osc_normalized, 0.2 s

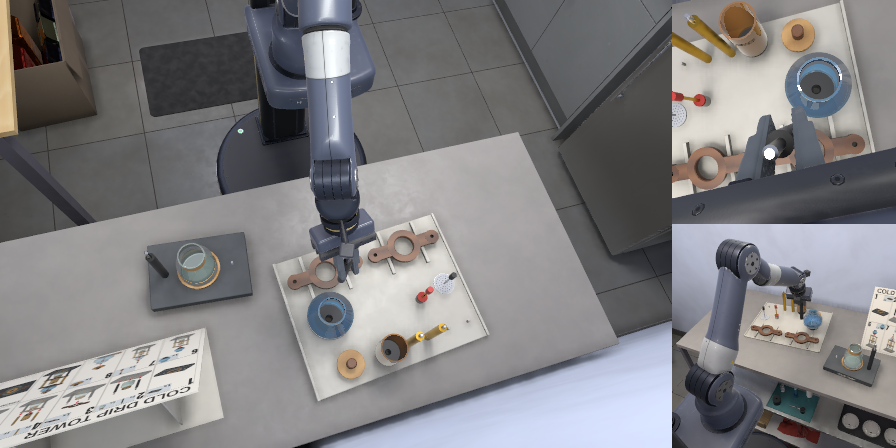R 651 -66 202, 47 7 -88, 14 -99 0, 17. Base. Camera 878 -243 1103, -33 19 -92, 28 95 9

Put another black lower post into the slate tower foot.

[-0.141, -0.256, -0.021, 0.004, -0.002, -0.123, 1.00, 0.000, 0.000, 0.000]
